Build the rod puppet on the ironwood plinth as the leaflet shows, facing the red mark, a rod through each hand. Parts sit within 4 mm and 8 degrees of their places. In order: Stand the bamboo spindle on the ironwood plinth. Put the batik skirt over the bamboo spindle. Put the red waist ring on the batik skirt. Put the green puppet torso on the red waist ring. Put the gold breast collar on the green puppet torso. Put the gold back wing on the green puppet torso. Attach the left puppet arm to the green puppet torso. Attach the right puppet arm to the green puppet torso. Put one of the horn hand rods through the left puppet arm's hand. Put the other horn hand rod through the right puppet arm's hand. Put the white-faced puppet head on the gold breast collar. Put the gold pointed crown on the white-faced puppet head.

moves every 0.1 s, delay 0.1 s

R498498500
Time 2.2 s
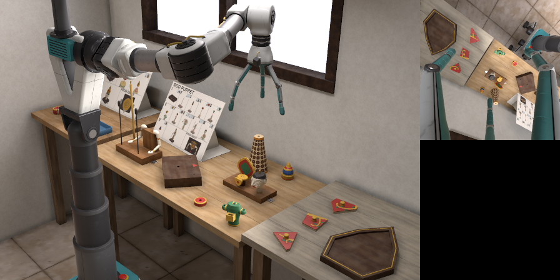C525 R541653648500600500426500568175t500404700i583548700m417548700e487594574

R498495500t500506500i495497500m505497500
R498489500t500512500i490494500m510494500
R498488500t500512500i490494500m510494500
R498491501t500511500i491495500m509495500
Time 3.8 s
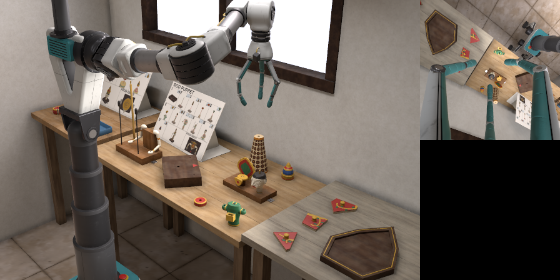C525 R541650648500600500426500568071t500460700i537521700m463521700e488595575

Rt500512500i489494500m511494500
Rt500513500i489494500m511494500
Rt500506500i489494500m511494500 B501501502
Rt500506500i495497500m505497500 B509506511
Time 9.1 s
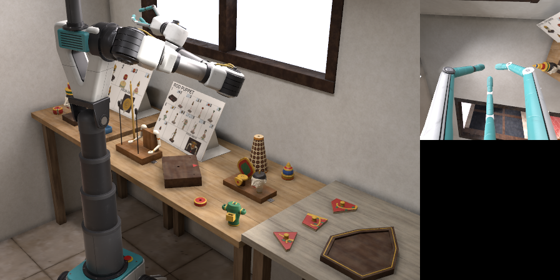C525 R414612823432485571462591482030t500479700i519511700m481511700e515650703

R411503487522463472500e481460575
R426517494517466468500e478451572
R440529498514469464500e475443567
R454539501510472460500e472439561
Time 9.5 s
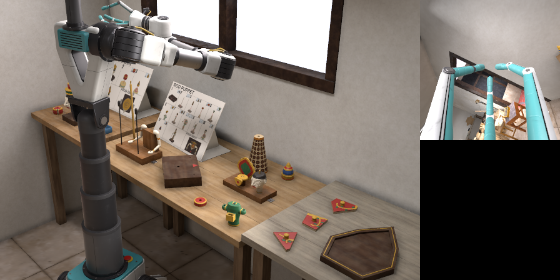C525 R380611813406493532492600498030t500479700i519511700m481511700e508640728

R469547504507476458500e469435555
R483550508505480456500e466437548
R498549512503484455500
R511545517502488455500e460438536
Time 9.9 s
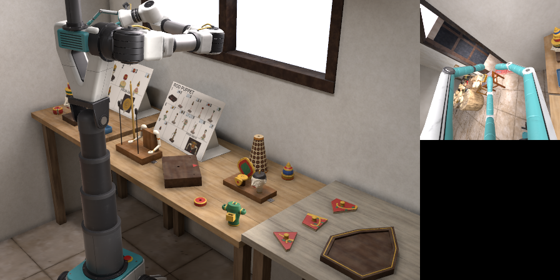C525 R367629812406535505535593513030t500479700i519511700m481511700e498620748

R522538520500492455500e462441528
R530530521500496457500e460446524
R536520522500499459500e461449519
R539512521500501461500e462455515
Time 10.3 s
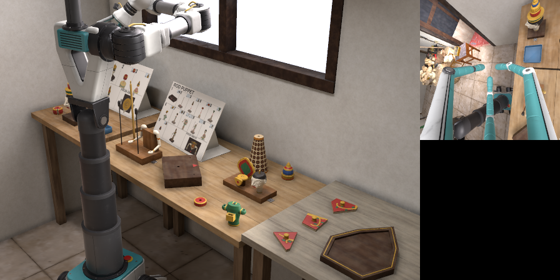C525 R377647819439579496577560522030t500479700i519511700m481511700e481596760

R539504520500503464500e464459511
R538497518500504468500e466465509
R534492516501505472500e470469506
R530490513501505476500e474475504
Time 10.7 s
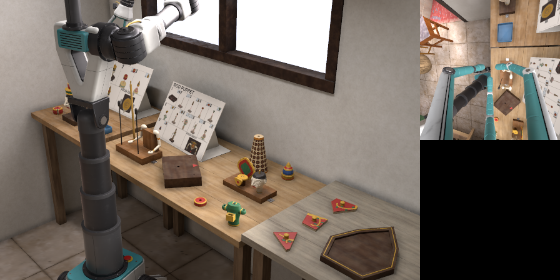C525 R390650825470595497593530520030t500479700i519511700m481511700e473586762

R525489510501505480500e478480503
R519490507501504484500e483485502
R513491505501503489500
R507494502501502493500
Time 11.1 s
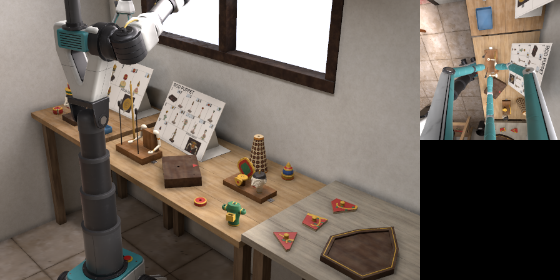C525 R402647830494600499599506515030t500479700i519511700m481511700e465579763

hold
hold
hold
hold
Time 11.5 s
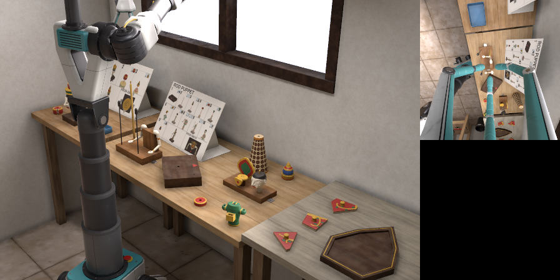C525 R404646831500600500599500513030t500479700i519511700m481511700e463577763

hold
hold
R498500499
hold
R498500499
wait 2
R498500499
R498504499e500512502
R498512500e501522504
R498521500e502532505
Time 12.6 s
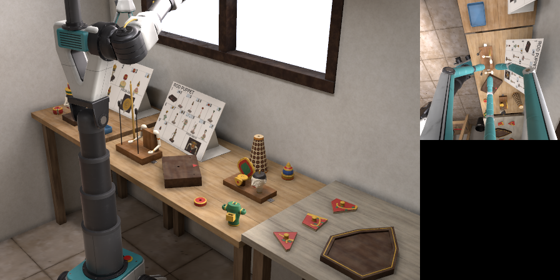C525 R404647830500600500599500513030t500479700i519511700m481511700e463577763

R499527500e502535505
R498529499e502536504
R498527499e501534503
R498525500500500500500e500533503
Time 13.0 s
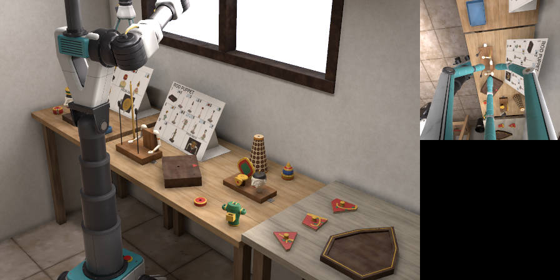C525 R404655830500600500599500513030t500479700i519511700m481511700e464588765

R498525500e500532503
R498525500e500532503
R499524499e500531502
R499526499e501533503
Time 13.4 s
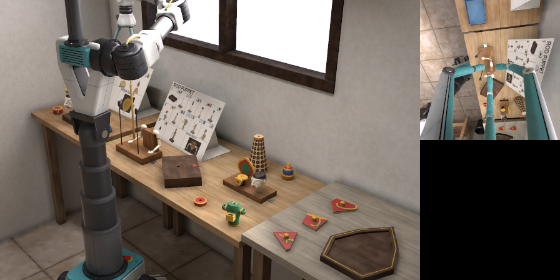C525 R404664831500600500599500513030t500479700i519511700m481511700e465599765

R499526499e501533503
R498526500e501534503
R498522500e500532503
R498515499e500526503
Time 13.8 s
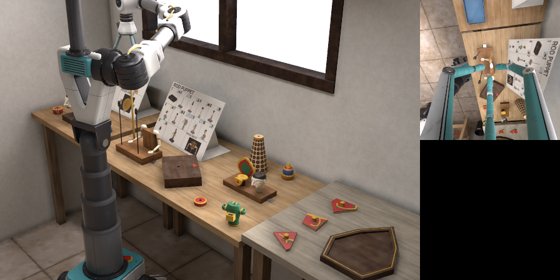C525 R404673831500600500599500513030t500479700i519511700m481511700e465609766

hold
hold
hold
hold
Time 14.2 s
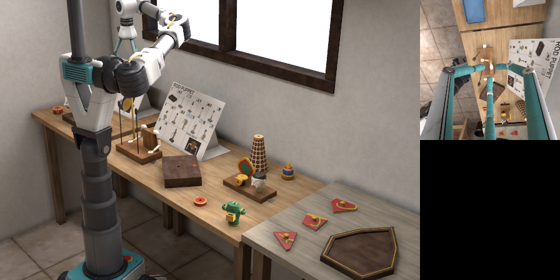C525 R404676830500600500599500513030t500479700i519511700m481511700e465616766

hold
hold
R498512500
R498524500
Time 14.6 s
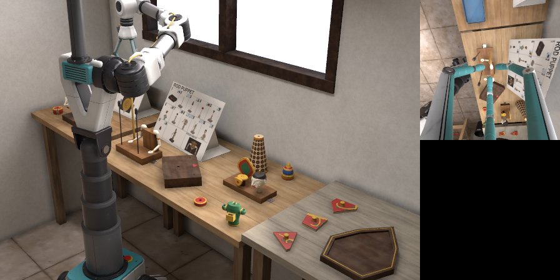C525 R404677830500600500599500513030t500479700i519511700m481511700e465616767

R499536501
R499540501
R499541500
R498542499
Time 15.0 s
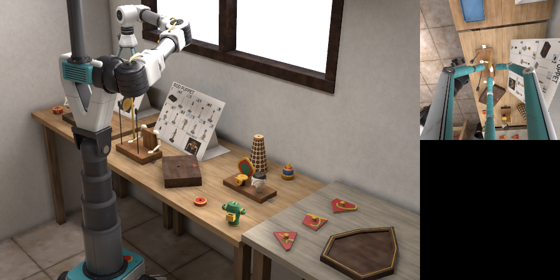C525 R404688831500600500599500513030t500479700i519511700m481511700e467621767

R498542499
R498542499
R499542499
R499542499
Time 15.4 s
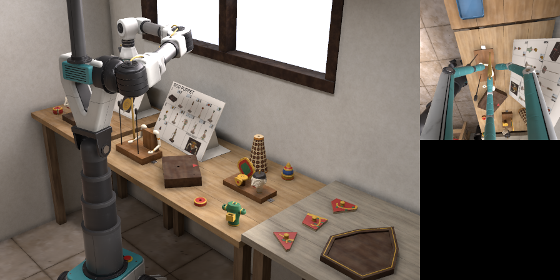C525 R404702831500600500599500513030t500479700i519511700m481511700e468628768

R499542500
R498540500
R498533500
R498526499
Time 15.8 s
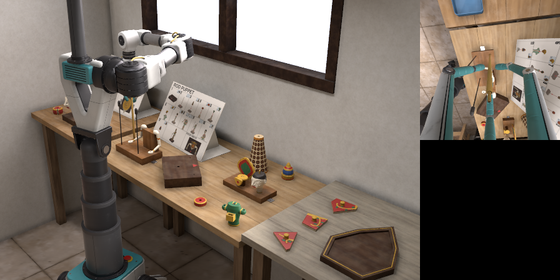C525 R404716831500600500599500513030t500479700i519511700m481511700e468636769

R499515499
hold
R499502500
hold
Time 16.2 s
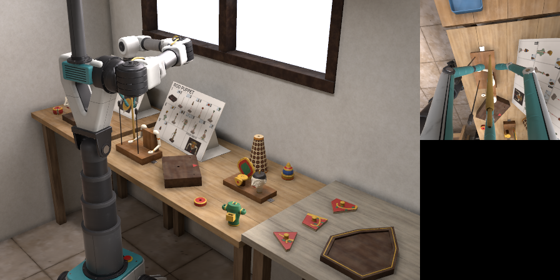C525 R404722831500600500599500513030t500479700i519511700m481511700e468639769

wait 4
R499499500
hold
hold
Rt500510500i490495500m510495500
hold
Rt500510500i491495500m509495500
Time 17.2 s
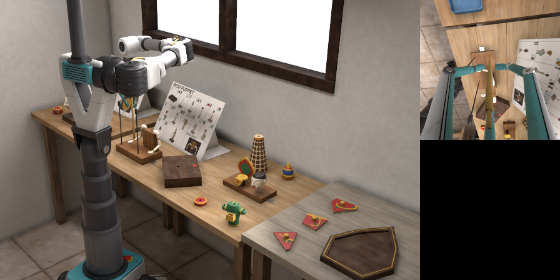C525 R404722831500600500599500513026t500481700i517510700m483510700e468639769

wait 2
Rt500503499i497498499m503498499
Rt500505498i496497498m504497498
Rt500506498i495496497m505496497
Rt500506498i494495497m506495497
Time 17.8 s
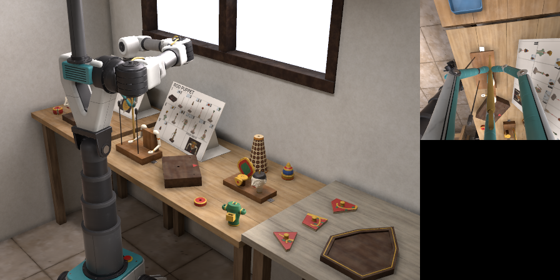C525 R404722831500600500599500513007t500491700i509505700m492505700e468639769

R499499499t500506498i493494497m507494497
Rt500507498i492494497
hold
hold
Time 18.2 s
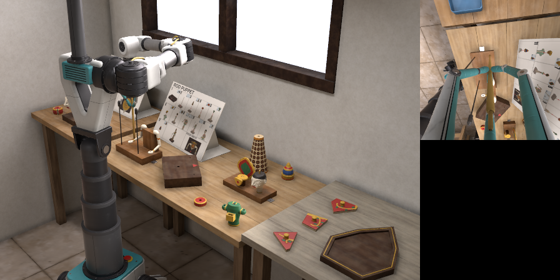C525 R404722831500600500599500513006t500491700i508504699m492504699e468639769

R499486500
R499473500
R498461500
R498458499
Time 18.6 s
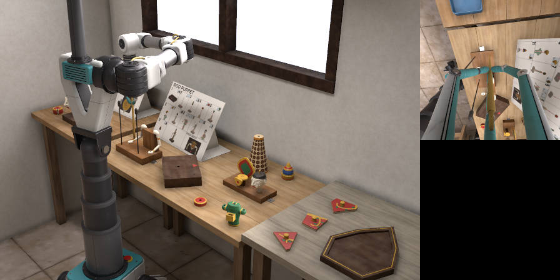C525 R404717831500600500599500513006t500491700i508505699m492504699e469638769

R498463499
R499471499
R499482500
hold
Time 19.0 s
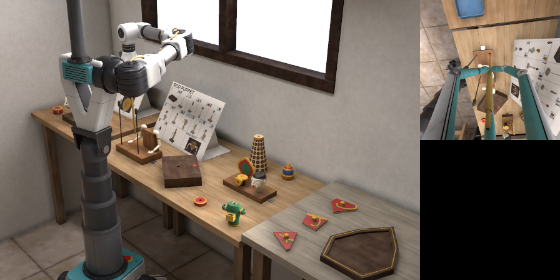C525 R404705831500600500599500513006t500491700i508504699m492504699e469631768

hold
hold
R498485499
R499469498
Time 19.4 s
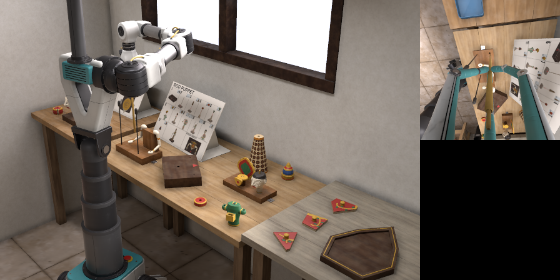C525 R404704831500600500599500513006t500491700i508504699m492504699e468630768

R504450491
R512442481
R524449466
R535464452499500500500
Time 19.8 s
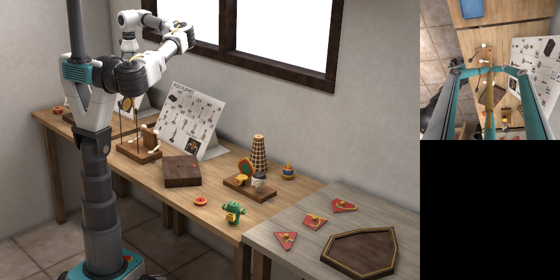C525 R407689827500600501599500513006t500491700i508504699m492504699e470623766

R542481442
R545492439
R546498437
R546501437e553503450
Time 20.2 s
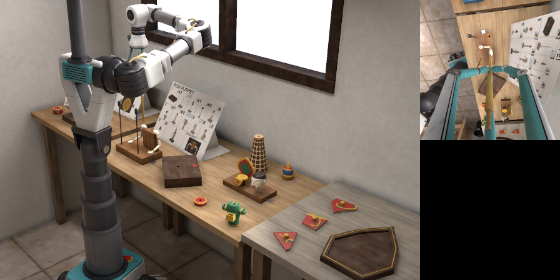C525 R421682809500600501599500513006t500491700i508504699m492504699e487619755

R546501437e551503445
R545501437
R545501437498500500500
R545501437
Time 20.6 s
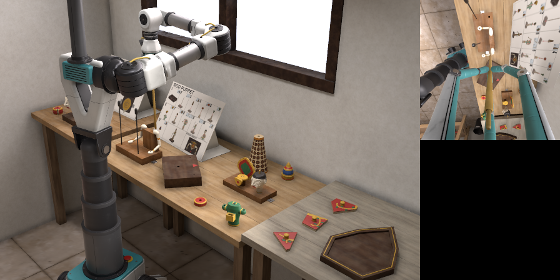C525 R437683789500600501599500513006t500491700i508504699m492504699e506620737

R545501437
R545502437e533510424
R544505438
R542512440
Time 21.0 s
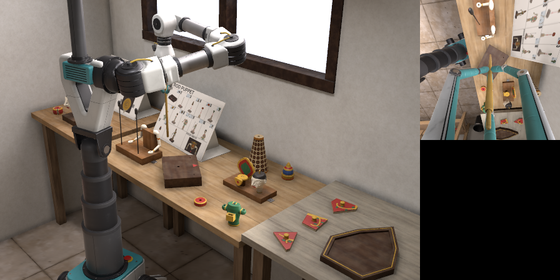C525 R454683768499600500599501513006t500491700i508504699m492504699e519623715

R536529449
R527544461
R516552476
R507550488
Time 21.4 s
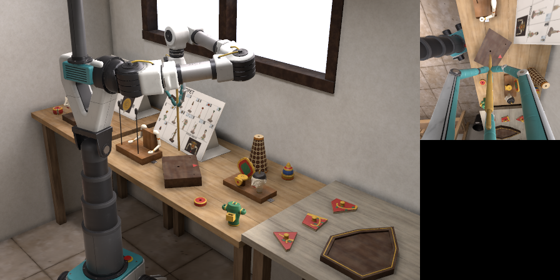C525 R466694752499600500599501513006t500491700i508504699m492504699e526630690

R501541496e502516487
R499530499
R498517500
R498508500
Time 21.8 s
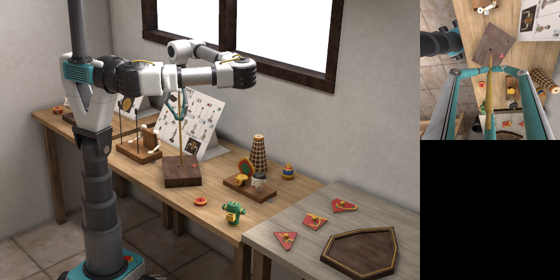C525 R467708750499600499599501513006t500491700i508504699m492504699e527637686

hold
hold
hold
R493500507
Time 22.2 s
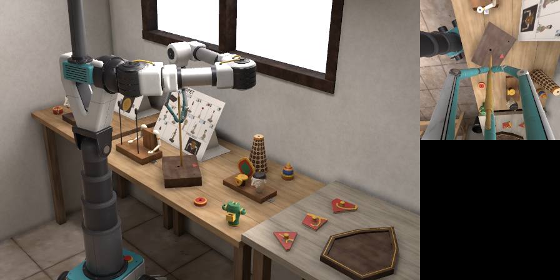C525 R467709750500600499599501513006t500491700i508504699m492504699e527637686

R488501513
R486504515
R488506512
R493505506
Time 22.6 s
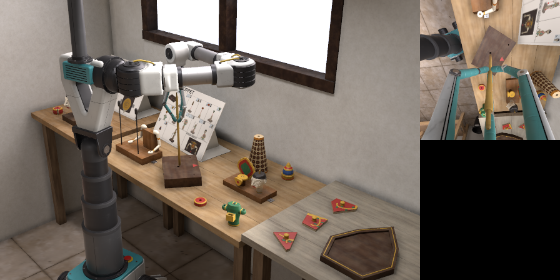C525 R464710754500600499599501513006t500491700i508504699m492504699e527638691

R496502503
hold
hold
hold
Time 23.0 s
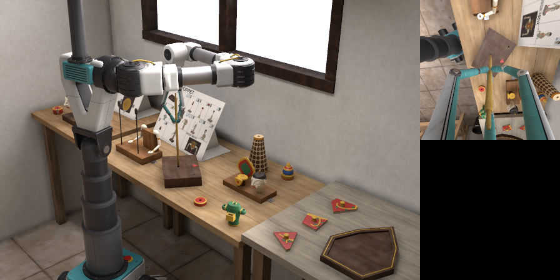C525 R463711755500600499599501513006t500491700i508504699m492504699e526638694

hold
R499500499
R499502499
R499504499
R498504500
R498504500
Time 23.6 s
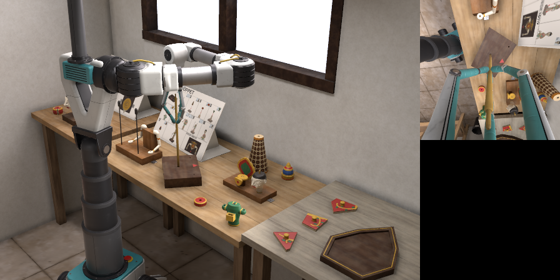C525 R464712755499600499599501513006t500491700i508504699m492504699e526639693

R498505500
R498505500
R499506500
R499506500
